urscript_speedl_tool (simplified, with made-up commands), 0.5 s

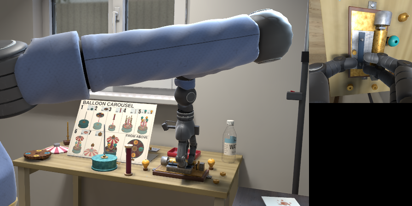R 121 397 1255, 4 99 15, 33 -15 93, 12, tips 0 -18 159, 15 16 160, -15 16 160. Camera 446, 0 14 99, 100 -2 0

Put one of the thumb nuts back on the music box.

speedl(in_tool([0.002, 0.012, -0.081, 0.00, 0.00, 0.00]), a=5)
rq_move(237)
set_thumb([0.000, 0.000, 0.000])
set_index([0.000, 0.000, 0.000])
set_middle([0.000, 0.000, 0.000])
